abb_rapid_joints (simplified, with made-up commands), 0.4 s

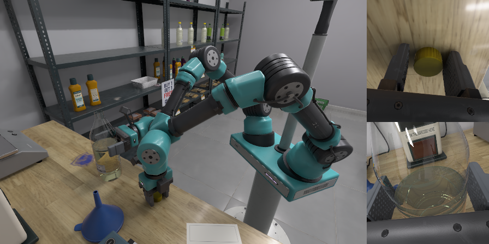R joints -18 53 88 -8 -44 -13, 849 3 140, 91 41 0, 41 -91 -1, 92. L joints -11 48 86 -25 54 137, 711 168 14, 0 0 -100, -94 -34 0, 46. Camera 795 612 520, -32 -83 -46, -94 35 2
T_ROB_R: MoveAbsJ [-18.0,53.0,88.3,-7.6,-43.6,-13.2], v10, fine, tool0;
T_ROB_R: g_MoveTo 92.0;
T_ROB_L: MoveAbsJ [-11.5,47.6,85.5,-24.7,53.5,137.1], v10, fine, tool0;
T_ROB_L: g_MoveTo 46.1;

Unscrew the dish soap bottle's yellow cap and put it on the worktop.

T_ROB_R: g_MoveTo 93.5;
T_ROB_L: g_MoveTo 55.8;
